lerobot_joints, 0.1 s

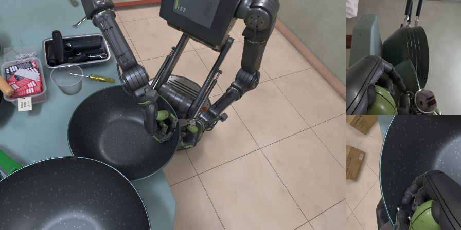R joints 100 5 -123 81 125 -22 84, 475 162 82, -43 77 -48, 77 3 -63, 4, tips 18 33 107, 18 60 108, 6 44 69, -10 41 61, -21 40 56. L joints -9 16 -14 95 17 30 121, 472 171 78, 48 -62 62, -86 -48 19, 0, tips 18 -35 106, 19 -55 108, 7 -43 68, -10 -41 60, -22 -40 55. Torso joints 275. Camera 849 244 750, -53 -15 -83, -48 86 16
{"right_j1.pos": 99.5, "right_j2.pos": 5.3, "right_j3.pos": -123.4, "right_j4.pos": 80.6, "right_j5.pos": 125.4, "right_j6.pos": -21.9, "right_j7.pos": 83.9, "right_grip.pos": 5, "right_thumb_x.pos": 18.1, "right_thumb_y.pos": 32.6, "right_thumb_z.pos": 106.9, "right_index_x.pos": 18.1, "right_index_y.pos": 60.3, "right_index_z.pos": 108.4, "right_middle_x.pos": 6.2, "right_middle_y.pos": 43.6, "right_middle_z.pos": 68.6, "right_ring_x.pos": -9.5, "right_ring_y.pos": 40.9, "right_ring_z.pos": 61.3, "right_little_x.pos": -21.3, "right_little_y.pos": 39.9, "right_little_z.pos": 55.7, "left_j1.pos": -8.9, "left_j2.pos": 16.2, "left_j3.pos": -14.2, "left_j4.pos": 94.7, "left_j5.pos": 17.0, "left_j6.pos": 30.2, "left_j7.pos": 120.6, "left_grip.pos": 0, "left_thumb_x.pos": 17.7, "left_thumb_y.pos": -35.0, "left_thumb_z.pos": 106.5, "left_index_x.pos": 18.7, "left_index_y.pos": -55.3, "left_index_z.pos": 107.8, "left_middle_x.pos": 6.7, "left_middle_y.pos": -43.5, "left_middle_z.pos": 67.5, "left_ring_x.pos": -9.6, "left_ring_y.pos": -41.2, "left_ring_z.pos": 60.5, "left_little_x.pos": -21.6, "left_little_y.pos": -39.9, "left_little_z.pos": 54.8, "t1.pos": 274.8}

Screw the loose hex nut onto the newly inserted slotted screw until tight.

{"right_j1.pos": 99.5, "right_j2.pos": 5.0, "right_j3.pos": -123.3, "right_j4.pos": 80.2, "right_j5.pos": 125.4, "right_j6.pos": -22.0, "right_j7.pos": 84.0, "right_grip.pos": 4, "right_thumb_x.pos": 18.2, "right_thumb_y.pos": 33.3, "right_thumb_z.pos": 106.8, "right_index_x.pos": 18.4, "right_index_y.pos": 61.1, "right_index_z.pos": 108.4, "right_middle_x.pos": 6.2, "right_middle_y.pos": 43.6, "right_middle_z.pos": 72.0, "right_ring_x.pos": -9.6, "right_ring_y.pos": 41.0, "right_ring_z.pos": 62.2, "right_little_x.pos": -21.2, "right_little_y.pos": 38.9, "right_little_z.pos": 58.1, "left_j1.pos": -8.9, "left_j2.pos": 16.2, "left_j3.pos": -14.2, "left_j4.pos": 94.7, "left_j5.pos": 17.0, "left_j6.pos": 30.2, "left_j7.pos": 120.6, "left_grip.pos": 0, "left_thumb_x.pos": 17.6, "left_thumb_y.pos": -37.3, "left_thumb_z.pos": 105.2, "left_index_x.pos": 19.1, "left_index_y.pos": -52.9, "left_index_z.pos": 106.6, "left_middle_x.pos": 6.6, "left_middle_y.pos": -43.5, "left_middle_z.pos": 67.7, "left_ring_x.pos": -9.9, "left_ring_y.pos": -40.8, "left_ring_z.pos": 59.7, "left_little_x.pos": -21.4, "left_little_y.pos": -39.8, "left_little_z.pos": 54.9, "t1.pos": 274.8}
